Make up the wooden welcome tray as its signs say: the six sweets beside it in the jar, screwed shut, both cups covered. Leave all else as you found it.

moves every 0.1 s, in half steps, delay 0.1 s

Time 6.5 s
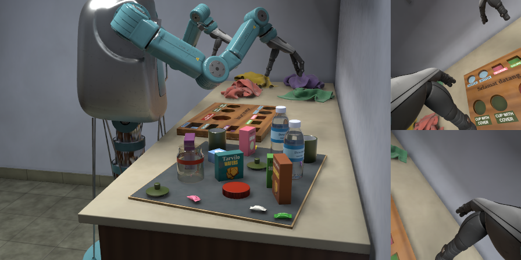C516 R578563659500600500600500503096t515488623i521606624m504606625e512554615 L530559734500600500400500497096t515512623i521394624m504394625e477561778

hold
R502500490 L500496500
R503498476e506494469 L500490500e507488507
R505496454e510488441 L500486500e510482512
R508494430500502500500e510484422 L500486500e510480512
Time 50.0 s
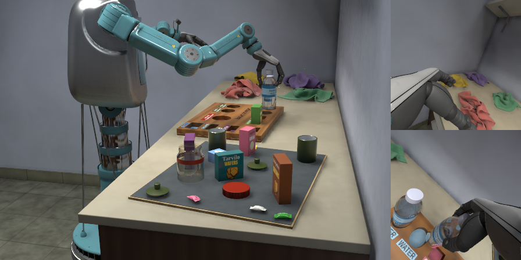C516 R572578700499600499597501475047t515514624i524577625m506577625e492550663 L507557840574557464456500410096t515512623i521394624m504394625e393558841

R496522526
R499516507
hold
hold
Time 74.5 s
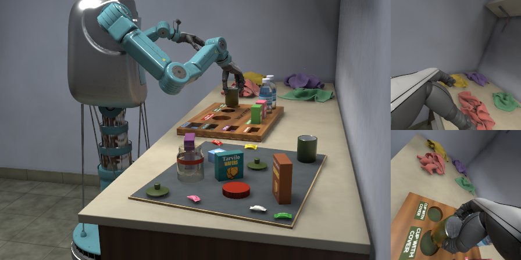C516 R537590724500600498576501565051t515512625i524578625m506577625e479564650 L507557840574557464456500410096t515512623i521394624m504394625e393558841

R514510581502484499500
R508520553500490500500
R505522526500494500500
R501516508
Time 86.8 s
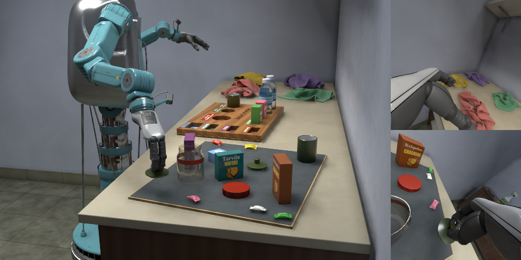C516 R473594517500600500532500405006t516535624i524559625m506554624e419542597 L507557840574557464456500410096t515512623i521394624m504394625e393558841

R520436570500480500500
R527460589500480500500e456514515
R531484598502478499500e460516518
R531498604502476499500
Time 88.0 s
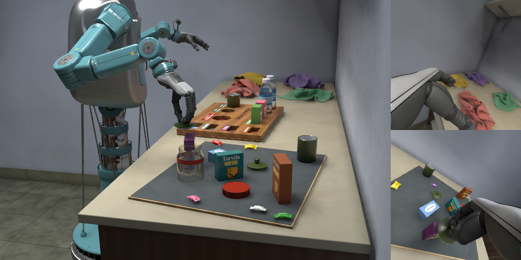C516 R490581573500600499574499433006t516535624i524559625m506554624e402549604 L507557840574557464456500410096t515512623i521394624m504394625e393558841

R531502598502472499500
R531500598502472499500
R531500598500470500500i498490496m500496498
R530500596500470500500
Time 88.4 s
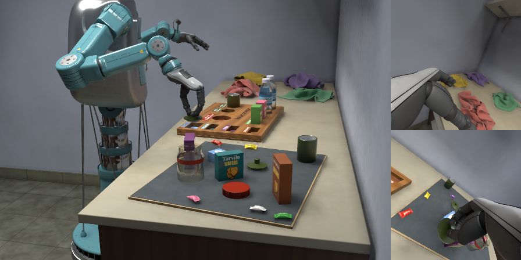C516 R496581595501600499586499450006t516535624i524559625m506554624e403549603 L507557840574557464456500410096t515512623i521394624m504394625e393558842

R528500597502470499500
R530500596502470499500e539480480
R530500596502470499500
R530500596502470499500
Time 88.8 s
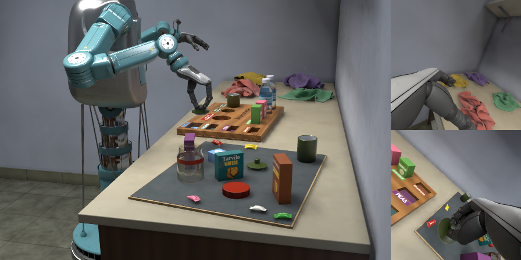C516 R503581615501600499595499470006t516535624i524558625m506554624e410546600 L507556840574557464456500410096t515512623i521394624m504394625e393558842

R531500598502470499500
R531500598502470499500
R530500596502472499500
R525500585500476500500e580468493
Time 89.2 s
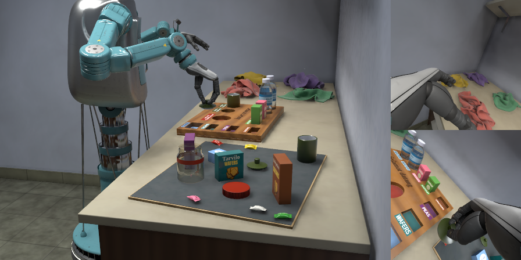C516 R509581636501600500600499491006t516535624i524558625m506554624e424539595 L507557840574557464456500410096t515512623i521394624m504394625e393558841

R523500575500478500500e563520513
R525500576502476499500e556564532
R528500588502474499500
R530500596502472499500
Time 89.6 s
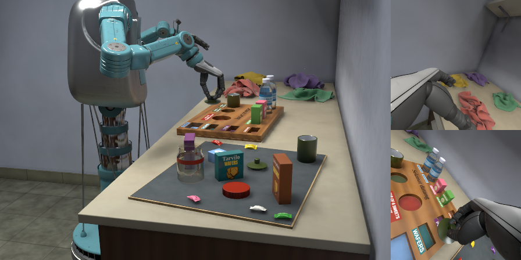C516 R514581653501600500600499509006t516535624i524558625m506554624e439542597 L507557840574557464456500410096t515512623i521394624m504394625e393558841

R532498600502472499500
R530498601502472499500
R530498601502472499500
R531500600500474500500
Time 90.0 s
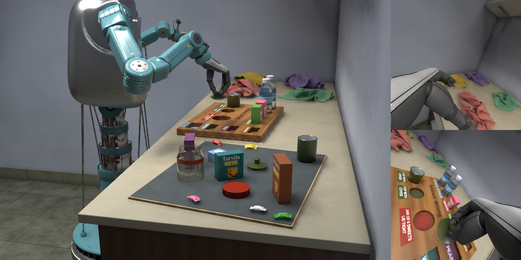C516 R520581674501600501596498529006t516535624i524558625m506554624e455556611 L507556840574557464456500410096t515512623i521394624m504394625e393558842

R531500600500474500500
R530500602502474499500
R530500602502474499500
R530500602502476499500
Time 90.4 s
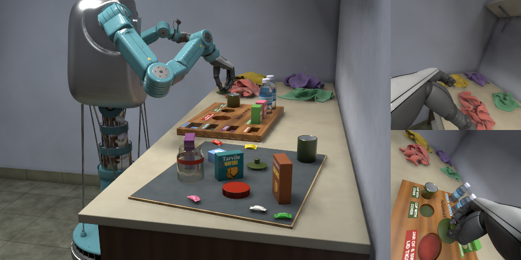C516 R527581695501600501588499547006t516535624i524558625m506554624e469561627 L507557840574557464456500410096t515512623i521394624m504394625e393558842

R530500602501478497500
R530502602501478497500
R531502604502478499500
R531508600502480499500m500497499
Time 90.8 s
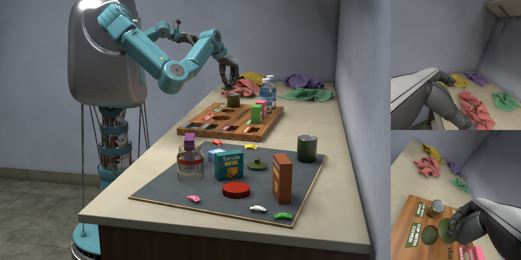C516 R534582717501600502579498561006t516535624i524558625m506554624e480562644 L507557840574557464456500410096t515512623i521394624m504394625e393558842

R528518593502482499500
R522530573502486499500
R512536541502492499500
R504532514
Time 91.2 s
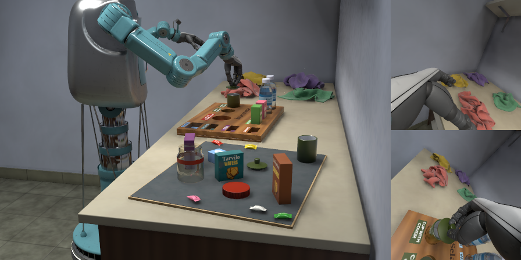C516 R539585737501600502570498571006t515535624i524558625m506554625e486559660 L507557840574557464456500410096t515512623i521394624m504394625e393558842

R501518502500498500500
R502506499
hold
hold
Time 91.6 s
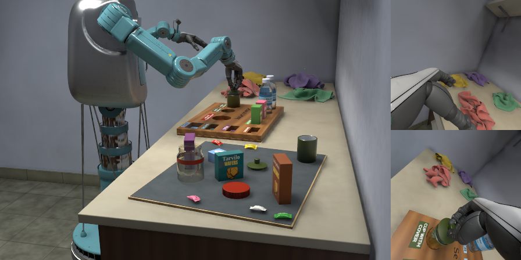C516 R540590738501600502569498573006t515535624i524558625m506554625e485560661 L507557840574557464456500410096t515512623i521394624m504394625e393558842

hold
R497506497501500497500
R497514497
R498518496
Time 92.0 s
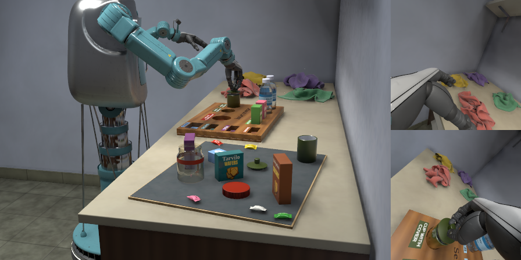C516 R540590738502600503568497573006t515535624i524558625m506554625e485561661 L507557840574557464456500410096t515512623i521394624m504394625e393558842

R499516498
hold
R500502500
hold
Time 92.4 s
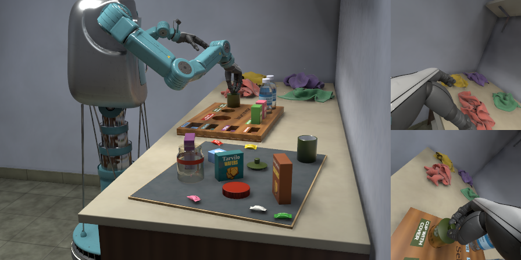C516 R540593738502600503569497573006t515535624i524558625m506554625e483562660 L507557840574557464456500410096t515512623i521394624m504394625e393558842

hold
Rt501507498i499495498m500498499
Rt501500500i500499500m500499500
Rt500499500i500501500m500501500
Rt500499500i500502500m500502500
Rt499498500i500502500m500503500
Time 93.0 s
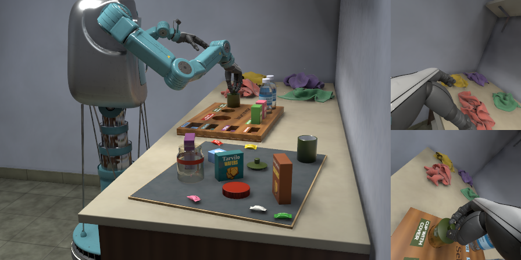C516 R540593738502600503569497573009t516533624i525560625m506555625e483562660 L507557840574557464456500410096t515512623i521394624m504394625e393558842

Rt499498500i500502500m500504500
Rt499494500i499506500m500511500
Rt500496500i499505500m500509500
hold
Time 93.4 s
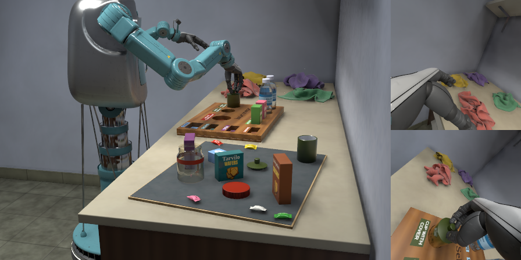C516 R540593738502600502569497573019t515529624i524564625m506563625e483562660 L507557840574557464456500410096t515512623i521394624m504394625e393558842

Rt500499500
R500492500
R500476500
R498464490500504500500
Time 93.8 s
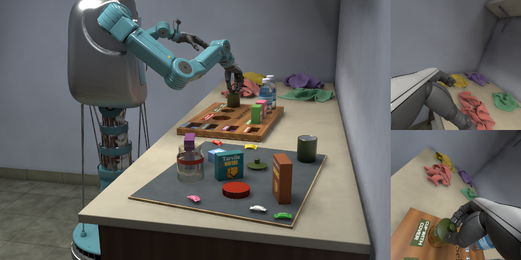C516 R540592738502600503569497573024t515528624i524566625m506566625e484562660 L507557840574557464456500410096t515512623i521394624m504394625e393558842

R497464473500508500500
R494474448500512500500t500494500i500506500m500506500
R489490422500518500500t500488500i500511500m500512500
R486502401500522500500t500484500i500515500m500516500
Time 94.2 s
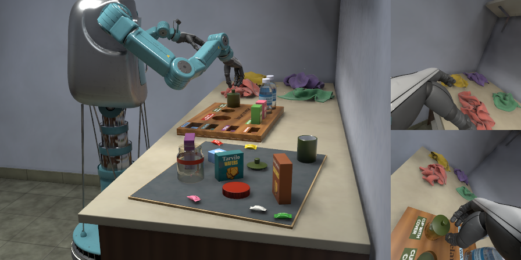C516 R539585730502600502573496568030t515524624i524570625m506570625e484561656 L507557840574557464456500410096t515512623i521394624m504394625e393558842

R486508395498524501500t500483500i500517500m500517500
R487510396499528503500t500482500i500517500m500517500
R487510398499530503500t500482500i500515500m500517500e458500425
R486510399498530501500i500511500
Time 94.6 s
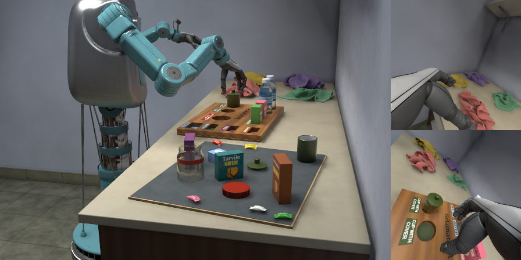C516 R536587708502600502585497553073t515503625i524591626m506591625e476564640 L507557840574557464456500410096t515512623i521394624m504394625e393558841

R486510399500530500500
R486512401500530500500
R487512403498532501500
R488510405498532501500
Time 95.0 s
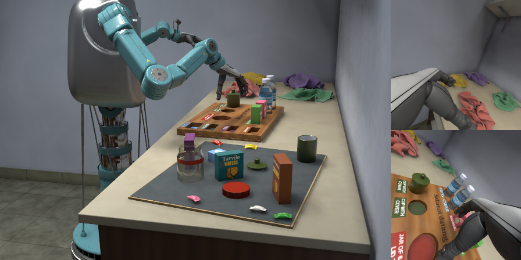C516 R533589687503600502595497532091t515493624i524600626m506600625e465563625 L507557840574557464456500410096t515512623i521394624m504394625e393558841

R488510405499532503500
R488510405499532503500
R486510405498534501500
R487510407500534500500
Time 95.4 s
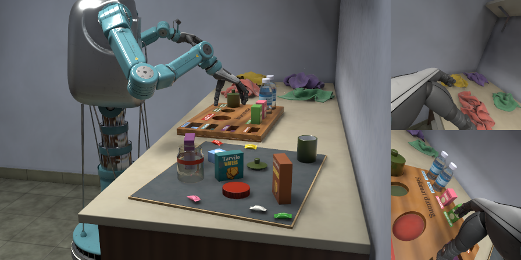C516 R530591666502600501600498509091t515493624i524600626m506600625e455560615 L507557840574557464456500410096t515512623i521394624m504394625e393558841

R487510407500534500500
R489510406498532501500
R488510405498532501500
R486510405501534502500
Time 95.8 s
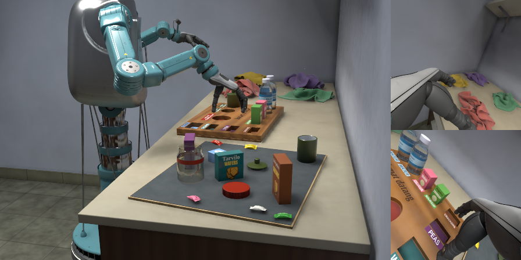C516 R527593647502600500599498485091t515493624i524600626m506600625e446555606 L507557840574557464456500410096t515512623i521394624m504394625e393558841

R486510405501534502500e466464469
R488510405498532501500e470462472
R488510405498532501500
R487512403498532501500
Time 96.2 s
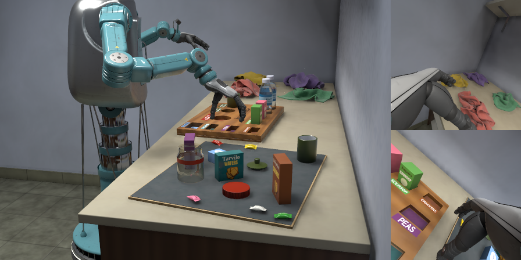C516 R525595626501600500592499461091t515493624i524600626m506600625e438547600 L507557840574557464456500410096t515512623i521394624m504394625e393558841

R486512401500532500500
R486510399500530500500
R486510399500530500500
R485510397498528501500
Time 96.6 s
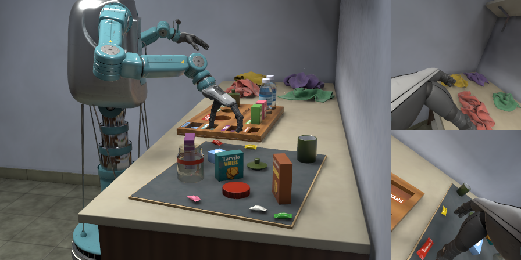C516 R522598605501600500581499441091t515493624i524600626m506600625e432541596 L507557840574557464456500410096t515512623i521394624m504394625e393558841

R486512395498528501500
R487510396500526500500
R486510401500524500500e497492497
R487508418498518501500
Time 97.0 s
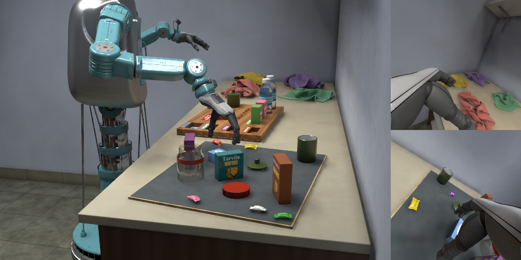C516 R519600583501600501568500427091t515493624i524600626m506600625e429540595 L507557840574557464456500410096t515512623i521394624m504394625e393558841

R493506440498512501500
R495504465
R497502484500502500500
hold
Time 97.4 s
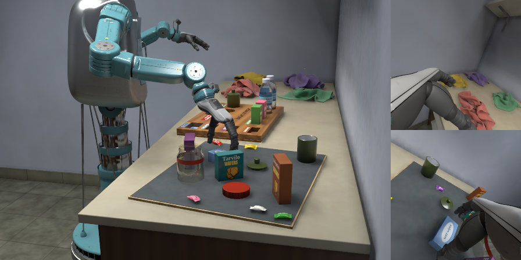C516 R517601572500600500562500422091t515493624i524600626m506600625e430538595 L507557840574557464456500410096t515512623i521394624m504394625e393558841

R500500500
hold
R501506502
R501514502
R501522502
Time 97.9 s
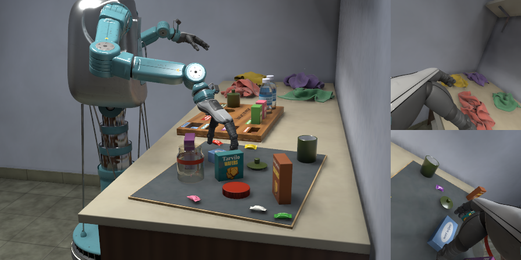C516 R517602572500600500562500422091t515493624i524600626m506600625e430539595 L507557840574557464456500410096t515512623i521394624m504394625e393558841

R500528500
R500526500
R500520500
R500512500
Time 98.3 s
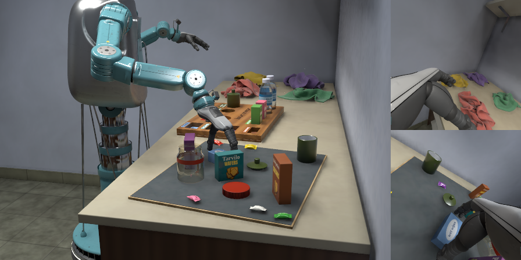C516 R517607572500600500562500422091t515493624i524600626m506600625e430542596 L507557840574557464456500410096t515512623i521394624m504394625e393558841

hold
hold
hold
Rt500505500i500496500m500494500
hold
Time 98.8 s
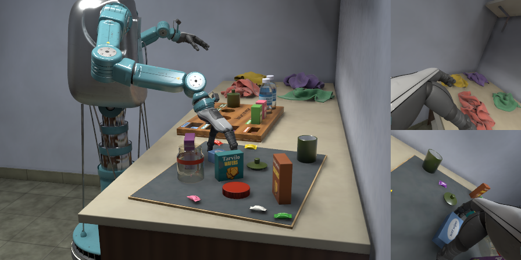C516 R517608572500600500562500422091t515494624i524599626m506600625e430543597 L507557840574557464456500410096t515512623i521394624m504394625e393558841

Rt500505500m500495500
Rt500504500i500497500m500495501
Rt500505500i500497500m500495500
Rt500505500i500497500m500495500
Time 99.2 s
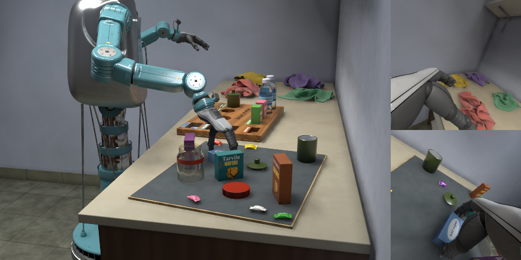C516 R517608572500600500562500422078t515500624i524594626m506592625e430543597 L507557840574557464456500410096t515512623i521394624m504394625e393558841

Rt500505500i500497500m500495500
Rt500499500i500497500m500501500
Ri500497500m500501500
Ri500497500
Rt500504500i500501500m500498500
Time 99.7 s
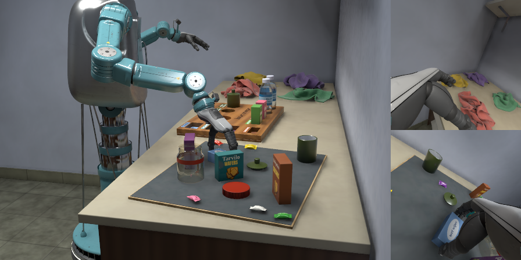C516 R517608572500600500562500422075t515501624i524591626m506591625e430543597 L507557840574557464456500410096t515512623i521394624m504394625e393558841

Rt500509501i500499500m500496500
Rt500513500i500497500m500495499
Rt500511500i500495500m500495499
R500494500m500494499
R500480500i499495500m500493500
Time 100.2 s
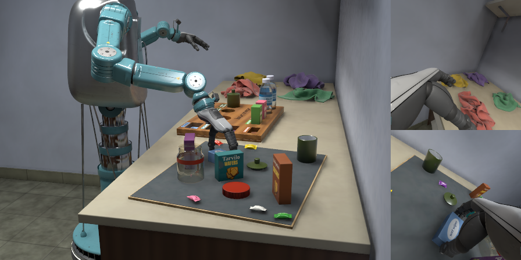C516 R517608572500600500562500422071t515504625i524591625m506591625e430543597 L507557840574557464456500410096t515512623i521394624m504394625e393558841

R500468500
R500464500m500494500
R500470500
R501484502
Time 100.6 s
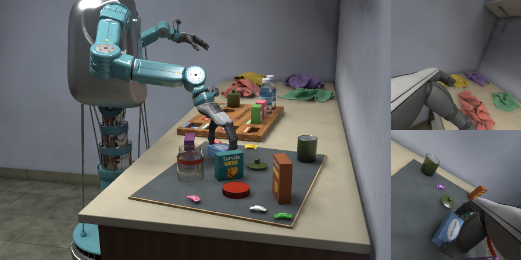C516 R517603572500600500562500422071t515504624i523590625m506590625e430540595 L507557840574557464456500410096t515512623i521394624m504394625e393558841

hold
hold
hold
Re499510503
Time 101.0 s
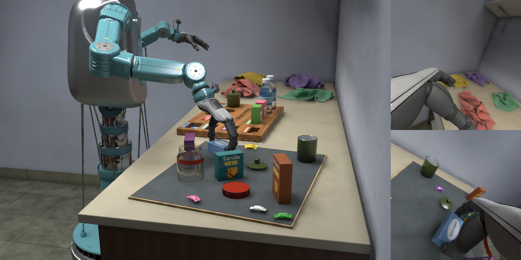C516 R517601572500600500562500422071t515504624i523590625m506590625e429539595 L507557840574557464456500410096t515512623i521394624m504394625e393558841

Re496540515
Re495566528
R500500500e499572538
Re505570541
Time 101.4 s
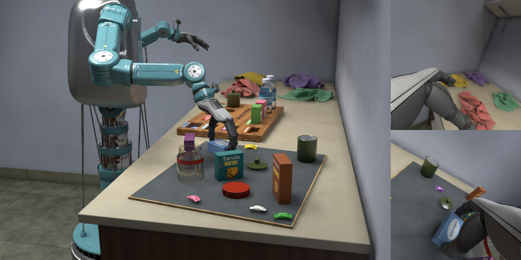C516 R517601572500600500562500422071t515504624i523590625m506590625e429546598 L507556840574557464456500410096t515512623i521394624m504394625e393558842

Re511568545
R500500500e517564547
Re520558550
Re518542540
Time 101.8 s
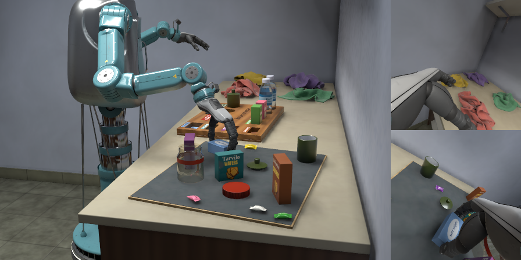C516 R517601572500600500562500422071t515504624i523590625m506590625e431560607 L507557840574557464456500410096t515512623i521394624m504394625e393558841

hold
hold
hold
R497500512498496501500
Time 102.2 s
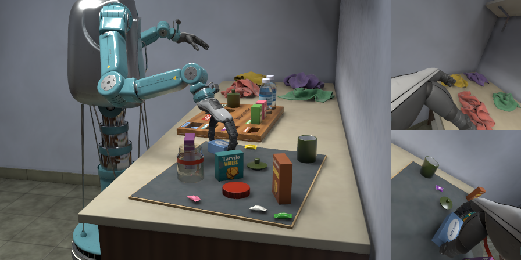C516 R517601572500600500562500422071t515504624i523590625m506590625e433566612 L507557840574557464456500410096t515512623i521394624m504394625e393558841

R494500527500488500500
R490498546500480500500
R486496557500472500500
R484498562500466500500
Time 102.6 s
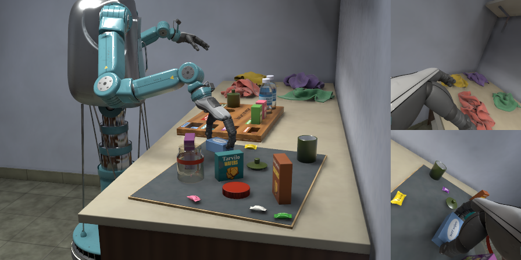C516 R515600579500600500570500429071t515504624i523590625m506590625e430567613 L507557840574557464456500410096t515512623i521394624m504394625e393558841

R487498563500464500500
R486498561500462500500
R487498559500462500500
R488498556503462501500
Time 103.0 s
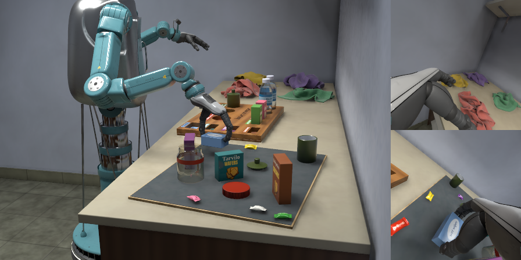C516 R512600592500600499587499450071t515504624i523590625m506590625e421567614 L507557840574557464456500410096t515512623i521394624m504394625e393558841

R489498553503462501500
R488496551500460500500
R488498551500460500500
R488498551503462501500
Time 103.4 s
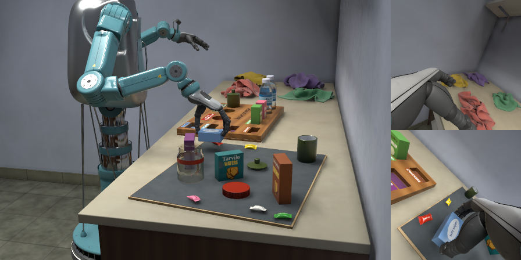C516 R510600603500600499597500477071t515504624i523590625m506590625e416565613 L507557840574557464456500410096t515512623i521394624m504394625e393558841

R489498549503462501500
R489498549500462500500
R489498549500462500500
R488498547500462500500
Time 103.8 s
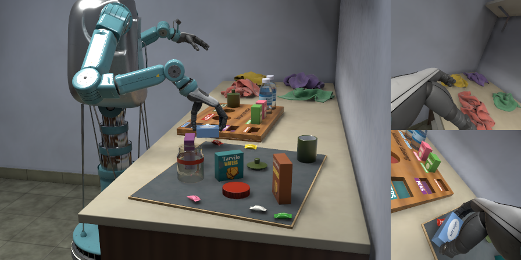C516 R507599614500600499600500504071t515504624i523590625m506590625e413562611 L507557840574557464456500410096t515512623i521394624m504394625e393558841

R488498547500462500500
R489498549500462500500
R489498549501462502500
R489498549501460502500
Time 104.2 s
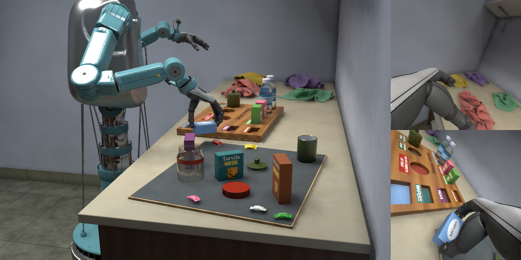C516 R505599624500600499595500532071t515504624i523590625m506590625e412559608 L507557840574557464456500410096t515512623i521394624m504394625e393558841

R489498549502460499500
R487496550502462499500
R488496551500462500500
R489498553500462500500
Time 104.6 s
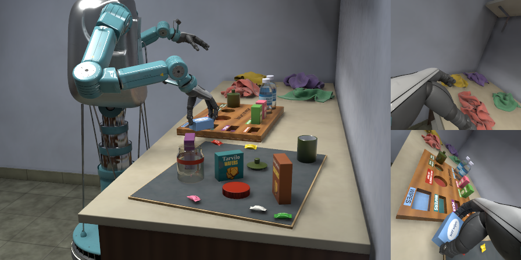C516 R502598635500600499582500558071t515504624i523590625m506590625e414556606 L507557840574557464456500410096t515512623i521394624m504394625e393558841

R489498553501462502500
R487498554501462502500
R486498557500462500500
R486498561502462499500
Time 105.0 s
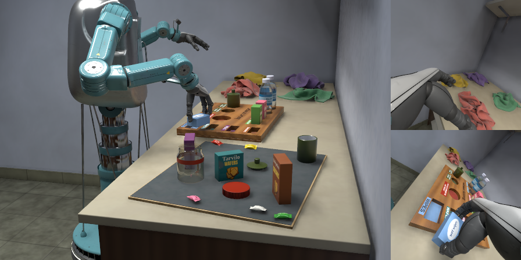C516 R500598646500600499562501578071t515504624i523590625m506590625e419554603 L507557840574557464456500410096t515512623i521394624m504394625e393558841

R485500564500464500500
R486506561500468500500
R488512556500472500500
R492518536503480501500
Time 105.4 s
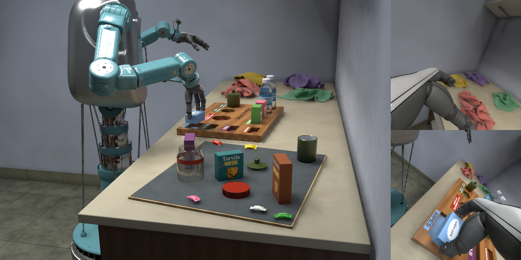C516 R497599659501600499541501591071t515504624i523590625m506590625e426554603 L507557840574557464456500410096t515512623i521394624m504394625e393558841

R496522520503488501500
hold
R498506501
hold
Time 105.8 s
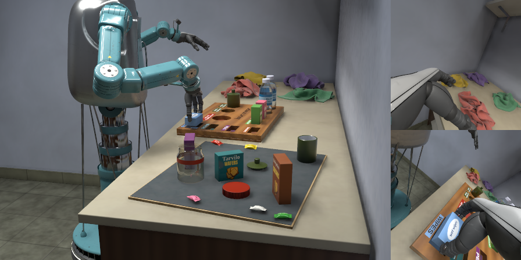C516 R496602663500600500533500594071t515504624i523590625m506590625e429557605 L507557840574557464456500410096t515512623i521394624m504394625e393558841

hold
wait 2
R502506499
R504514498498502501500
R504520498i501496501m499495500
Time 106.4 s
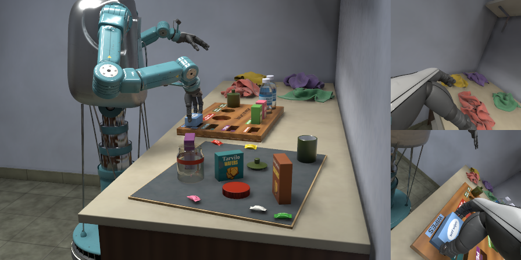C516 R496603663500600500533500594071t515504624i523590625m506590625e429557605 L507557840574557464456500410096t515512623i521394624m504394625e393558841

R502520499
R500518500
R500514500
R500508500
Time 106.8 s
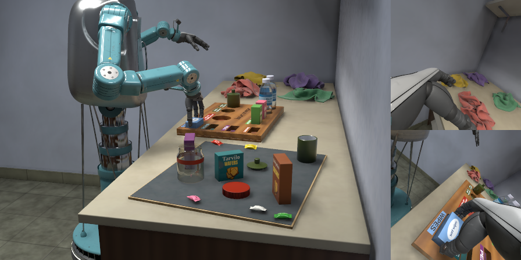C516 R496607663500600499534501594071t515504624i524590626m506590625e428558606 L507557840574557464456500410096t515512623i521394624m504394625e393558841

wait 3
Rt500505500i500498500m500497500
Rt501500500i500499500m500499500
Rt500499500i500501500m500501500
Rt500499500i500502500m500502500
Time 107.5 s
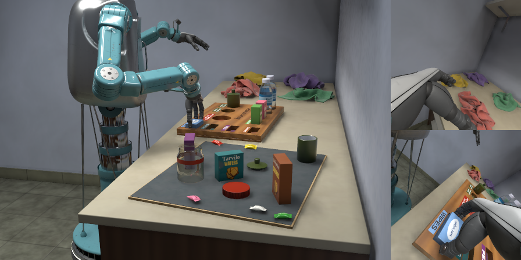C516 R496608663500600499534501594073t516502624i524590626m506590626e428559606 L507557840574557464456500410096t515512623i521394624m504394625e393558841

Rt500499500i500503500m500503500
Rt500498500i500503500m500503500
Rt500494500i500505500m500505500
Rt500495500
